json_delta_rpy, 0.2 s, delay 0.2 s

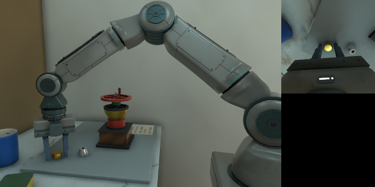R 644 31 24, 0 -1 -100, -75 -66 0, 40. Camera 257 504 316, 24 -96 -17, -97 -25 1

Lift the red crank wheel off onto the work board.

{"arm": {"position": {"x": -4.3, "y": -4.9, "z": 50.5}}}
